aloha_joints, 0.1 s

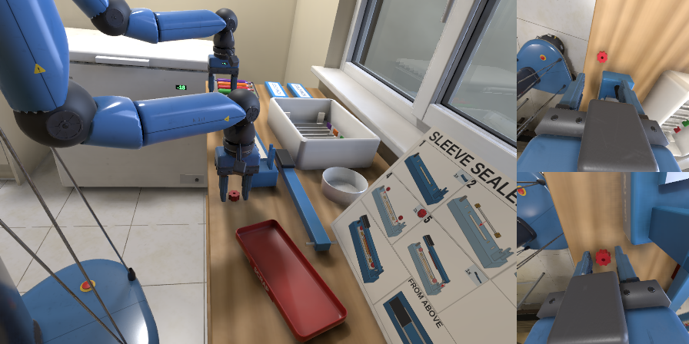R joints -4 1 89 0 -89 -67, 439 -190 797, 0 0 -100, 95 -32 0, 44. L joints -1 30 66 0 -95 72, 612 208 894, 1 0 -100, 95 -32 1, 64. Torso joints 759. Base. Camera 114 -689 1255, 52 66 -54, 83 -55 11
[-0.015, 0.516, 1.146, 0.000, -1.654, 1.255, 0.68, -0.070, 0.015, 1.546, 0.000, -1.560, -1.173, 0.46, 0.759, 0.000, 0.000, 0.000]

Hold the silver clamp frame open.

[-0.104, 0.512, 1.191, 0.000, -1.700, 1.343, 0.70, -0.070, 0.014, 1.547, 0.000, -1.560, -1.173, 0.46, 0.759, 0.000, 0.000, 0.000]
